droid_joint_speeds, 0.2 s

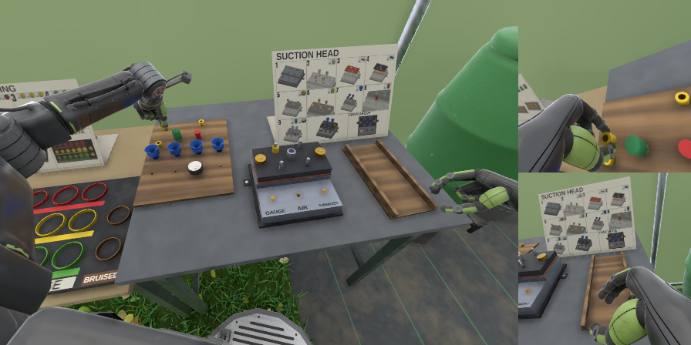R joints 2 61 12 98 -76 66 -170, 445 -350 105, -4 72 -70, 100 8 2, 37, tips 15 21 124, 23 73 125, 7 73 125, -10 40 66, -21 39 59. L joints 87 51 -90 72 52 -76 76, 617 434 80, 0 1 -100, -66 -75 -1, 5, tips 15 -33 124, 16 -60 125, 6 -44 68, -10 -40 60, -21 -40 54. Torso joints 365. Base. Head 10 49. Camera 99 14 511, 65 12 -75, 18 -98 0

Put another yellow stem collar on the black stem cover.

[0.03, 0.03, 0.01, 0.02, 0.02, 0.02, 0.05, 0.61, 0.000, 0.000, 0.000, 0.000, 0.000, 0.000, 0.000, 0.000, 0.000, 0.000, 0.000, 0.000, 0.000, 0.000, 0.000, 0.32, 0.02, -0.06, 0.69, 0.11, -0.48, 0.33, 1.00, 0.000, 0.000, 0.000, 0.000, 0.000, 0.000, 0.000, 0.000, -0.009, 0.000, -0.004, -0.009, -0.001, -0.005, -0.010, -0.023, 0.000, 0.000, 0.00, 0.00, 0.00]
